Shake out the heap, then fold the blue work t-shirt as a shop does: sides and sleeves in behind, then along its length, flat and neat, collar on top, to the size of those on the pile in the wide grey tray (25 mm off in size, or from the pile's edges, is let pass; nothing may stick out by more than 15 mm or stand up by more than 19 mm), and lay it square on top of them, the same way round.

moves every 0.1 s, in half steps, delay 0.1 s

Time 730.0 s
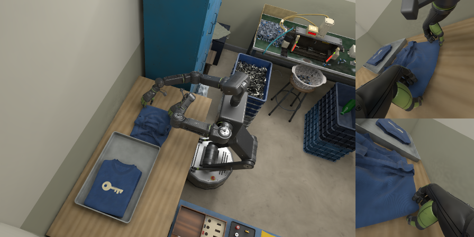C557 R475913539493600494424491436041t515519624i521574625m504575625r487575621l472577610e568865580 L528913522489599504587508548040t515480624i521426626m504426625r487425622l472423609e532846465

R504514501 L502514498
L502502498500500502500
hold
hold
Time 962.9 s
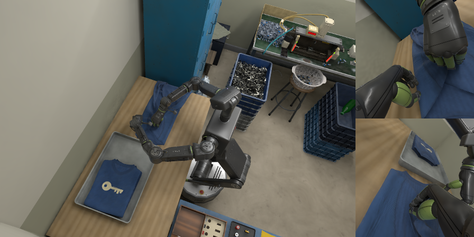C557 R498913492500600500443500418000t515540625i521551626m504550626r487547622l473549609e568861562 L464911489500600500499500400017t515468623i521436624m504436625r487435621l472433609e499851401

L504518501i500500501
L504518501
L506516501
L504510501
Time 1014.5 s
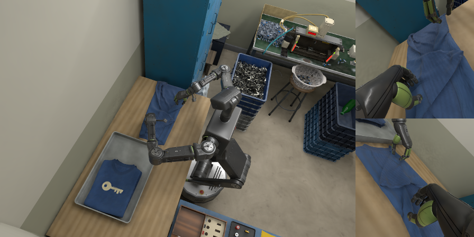C557 R541897540500600500400500501026t515526624i521567626m504568626r487568621l472570609e627848587 L492907495500600500507500400030t515475624i521431625m504431625r487430622l472429609e499843397

R508498543500508500500 L577488519500506500500
R508498543500508502500 L578488518500506500500e497486527
R508498545500508500500 L577488519500506500500
R506498546500508500500 L577490519500506500500
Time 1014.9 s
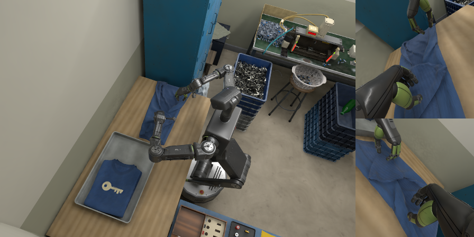C557 R542897550500600500400500507026t515526624i521567626m504568626r487568621l472570609e634846587 L508905500499600500502500400030t515475624i521431625m504431625r487430622l472429609e498841402

R506496544500508500500 L576490517500506500500
R507498539502506500500 L572490516500506498500
R504498524 L546492510
R501496506
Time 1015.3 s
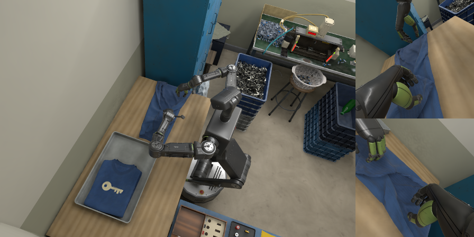C557 R543897559501600500401501512026t515526624i521567626m504568626r487568621l472570609e638845586 L524903504500600500498500400030t515475624i521431625m504431625r487430622l472429609e498841409

R500496498 L499498496502500500500
hold
hold
hold
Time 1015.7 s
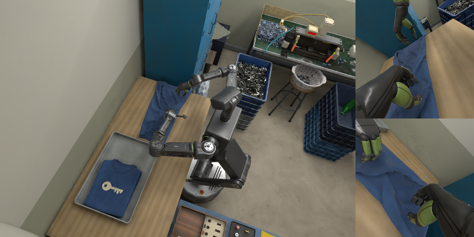C557 R543897560501600500401500512026t515526624i521567626m504568626r487568621l472570609e638845586 L524903504500600500498500400030t515475624i521431625m504431625r487430622l472429609e498841408

L502498500
hold
R499496496
hold
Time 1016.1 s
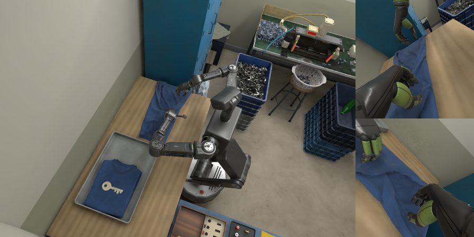C557 R543897560501600500401500512026t515526624i521567626m504568626r487568621l472570609e638845586 L524903504500600500498500400030t515475624i521431625m504431625r487430622l472429609e498841409

hold
R501498496
hold
L502502498500494500500t500497500r500502500l500502500
L502510498500482500500t500492499i499503500m500502500
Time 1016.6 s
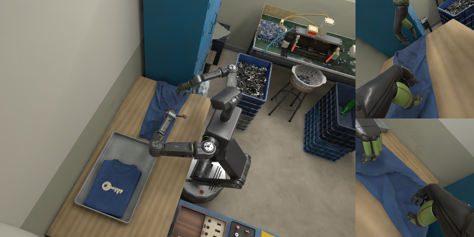C557 R543897559500600500401500512026t515526624i521567626m504568626r487568621l472570609e638845586 L524903504500600500500500400029t515475624i521431625m504431625r487431622l472429609e498842409

L504518497500474500500t500497500i500501500m500501500
L504518499500472500500t500493498i500503499m500502499
L504518499500472500500t500503500i500500501m500501500
L504518499500472502500
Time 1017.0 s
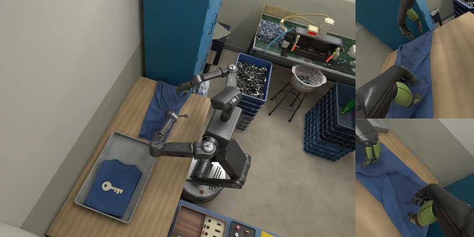C557 R543897559501600500401500512026t515526624i521567626m504568626r487568621l472570609e638845586 L525907504500600500520500402021t515469623i521434625m504433625r487432622l472430609e498847411

L504518499500472502500i500499500
L504518497500472500500
L502516498500478500500
L502514498
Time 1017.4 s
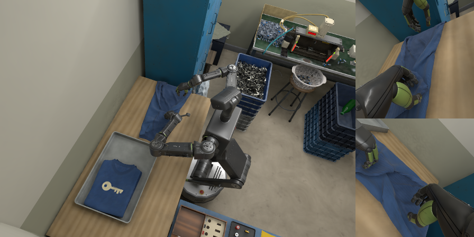C557 R543897559501600500401500512026t515526624i521567626m504568626r487568621l472570609e638845586 L525912504500600500539500408025t515473624i521433625m504433625r487432622l472430609e499852414

L502514498e501500506
L502512498500500500500e501500504
L500510498
L502514498
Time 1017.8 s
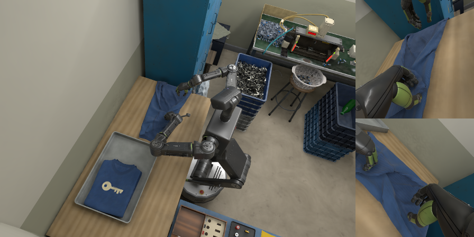C557 R543897559500600500401500512026t515526624i521567626m504568626r487568621l472570609e638845586 L525915504500600500540500408025t515473624i521433625m504433625r487432622l472430609e499853414

L500508498
hold
hold
L502500498
hold
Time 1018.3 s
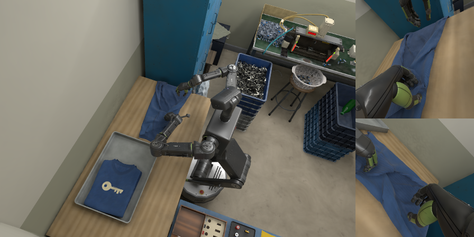C557 R543897559501600500401500512026t515526624i521567626m504568626r487568621l472570609e638845586 L525916504500600500540500408025t515473624i521433625m504433625r487432622l472430609e500854414

L501498496t500496500i500503500m500505500r500505500l500505500
hold
L501498496i500503500m500505500r500505500l501505500
L501498496t500497500i500503500m500505500r500505500l501505500
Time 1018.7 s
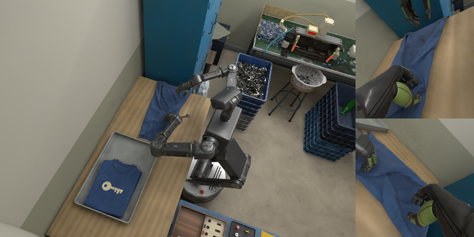C557 R543897559500600500401500512026t515526624i521567626m504568626r487568621l472570609e638845586 L525916504500600500539500408019t515470624i521435625m504437625r487437622l472435609e500854414

L503498495t500497500i500503500m500505500r500505500l500505500
L503498495i500503500m500505500r500506500l500505500
L501498496t500497500i500504500m500505500r500506500l500505500
L501498494t500497500m500505500r500506500l500505500
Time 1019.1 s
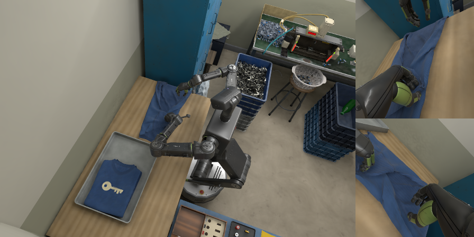C557 R543897559500600500401500512026t515526624i521567626m504568626r487568621l472570609e638845586 L526916504500600500539500408011t515467624i521438625m504443625r487443622l472441609e500854414

Lt500497500i500504500m500505500r500506500l500505500
L501498496t500496501i500504501m500505500r500506500l500505500
L503498495m500505500r500506500l500505500
Lt500495500i500505500m500506500l500505500
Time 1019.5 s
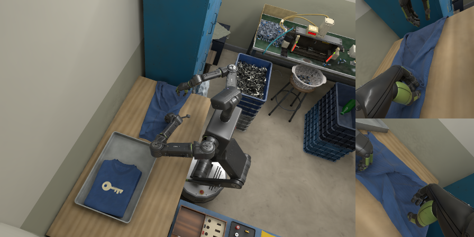C557 R543897559500600500401500512026t515526624i521567626m504568626r487568621l472570609e638845586 L526916503500600500539500408003t515464625i521443626m504449626r487450622l472447609e500854413

L501498496t500493499i500507499
L501498496t500492499i500507499
L503498495t500495499i500507498
L503498495t500494498i500503499
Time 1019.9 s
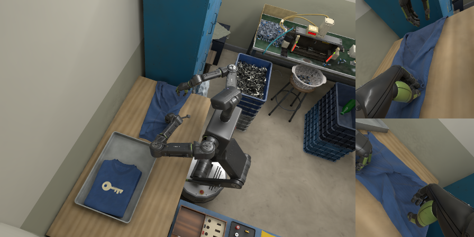C557 R543897559500600500401500512026t515526624i521567626m504568626r487568621l472570609e638845586 L526916503500600500539500408000t515463626i521447626m504450627r487453622l472451609e500854413

Lt501481493i499509496m501507496
L501498496t503469487i498515494m501510494
Lt504461481i497520491m501512493
hold
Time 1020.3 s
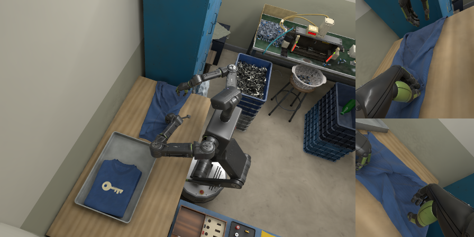C557 R543897559500600500401500512026t515526624i521567626m504568626r487568621l472570609e638845586 L526916502500600500539500408000t515461625i522448626m503451626r487453622l472451609e499854413

L500494498
L495486497
L493480495
L493478495
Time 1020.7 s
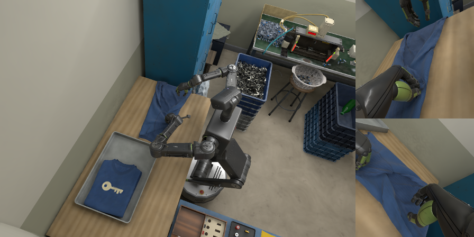C557 R543897559500600500401500512026t515526624i521567626m504568626r487568621l472570609e638845586 L525914502500600500539500408000t517461625i524447626m508450627r487453622l472451609e499853412

L493478497
L493478497
L495482495
L499490496
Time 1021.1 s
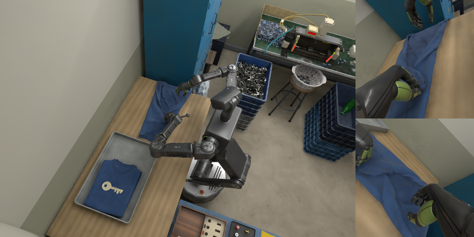C557 R543897559500600500401500512026t515526624i521567626m504568626r487568621l472570609e638845586 L524910502500600500539500408000t517461625i524447626m508450627r487453622l472451609e499850411

hold
hold
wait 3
L499498496
hold
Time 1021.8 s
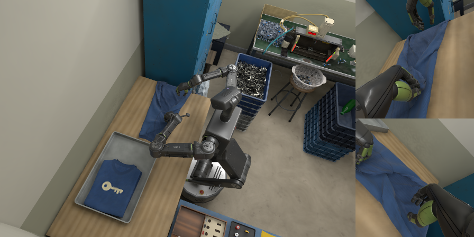C557 R543897559500600500401500512026t515526624i521567626m504568626r487568621l472570609e638845586 L524910502500600500539500408000t517461625i524447626m508450627r487453622l472451609e499850411

L499498496
hold
hold
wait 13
L487482498
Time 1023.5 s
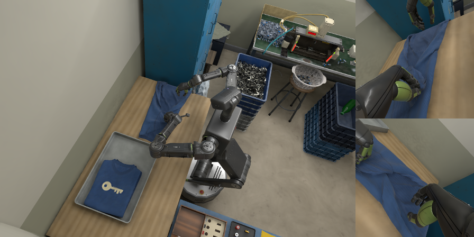C557 R543897559500600500401500512026t515526624i521567626m504568626r487568621l472570609e638845586 L524910501500600500539500408000t517461625i524447626m508450627r487453622l472451609e499850410

L475466496500502500500
L469458495
L469460495500502500500e497466484
L469460497e497466484
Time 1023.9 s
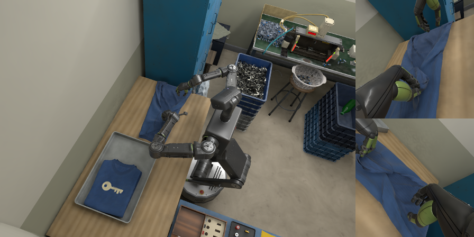C557 R543897559500600500401500512026t515526624i521567626m504568626r487568621l472570609e638845586 L517902501500600500538500408000t517461625i524447626m508450627r487453622l472451609e498844407

L469458497502502500500e499470486
L469458495502502500500
L469460495500504500500
L463464498
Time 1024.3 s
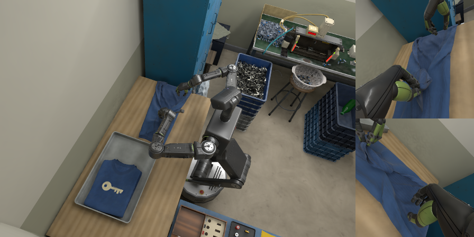C557 R543897559500600500401500512026t515526624i521567626m504568626r487568621l472570609e638845586 L510894501500600500536500407000t517461625i524447626m508450627r487453622l472451609e498838404

L455466500500502500500
L453468498
L453466498500502500500
L453468498500502500500
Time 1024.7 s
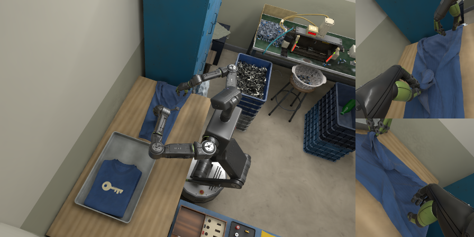C557 R543897559501600500401500512026t515526624i521567626m504568626r487568621l472570609e638845586 L500887501500600500535500406000t517461625i524447626m508450627r487453622l472451609e498835402

L453468500500502502500
L453466500502502502500
L455468500502502500500e501488504
L453476500e501488504
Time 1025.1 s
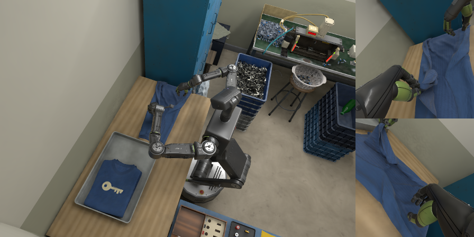C557 R543897559500600500401500512026t515526624i521567626m504568626r487568621l472570609e638845586 L490880501500600500533500406000t517461625i524447626m508450627r487453622l472451609e499833402

L454484504502500502500
L456488506505500503500
L456486506
L456486506504500501500
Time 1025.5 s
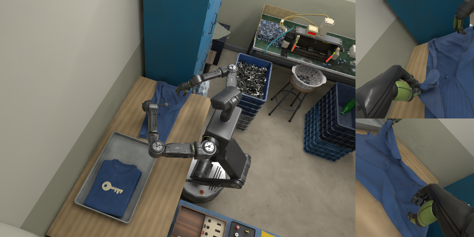C557 R543897559500600500401500512026t515526624i521567626m504568626r487568621l472570609e638845586 L480877503499600502533503406000t517461625i524447626m508450627r487453622l472451609e499833403

L456488506504500501500
L456488504504500501500
L456486504504500501500
L456486506505500503500
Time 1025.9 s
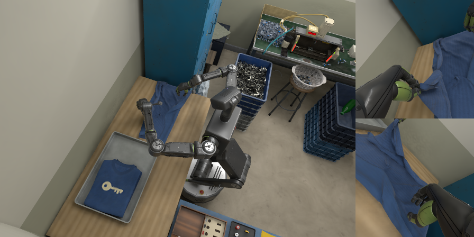C557 R543897559501600500401500512026t515526624i521567626m504568626r487568621l472570609e638845586 L470875505498600505533505406000t517461625i524447626m508450627r487453622l472451609e498834406

L456488506
L456496506504498501500
L461506507504496501500e501504518
L461510507505494503500
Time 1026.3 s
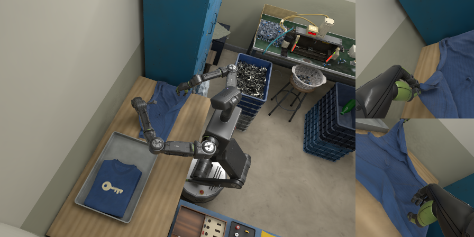C557 R543897559501600500401500512026t515526624i521567626m504568626r487568621l472570609e638845586 L460875507497600508534508406000t517461625i524447626m508450627r487453622l472451609e498835410

L461508509505496503500
L459508509505496503500
L459510509505494503500
L461510507506494501500
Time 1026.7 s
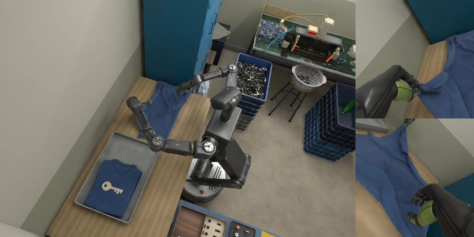C557 R543897559500600500401500512026t515526624i521567626m504568626r487568621l472570609e638845586 L451877509495599511538512408000t517461625i524447626m508450627r487453622l472451609e498838416

L463510507506496501500
L465516506505496503500
L471522507505496503500
L473524507507494503500
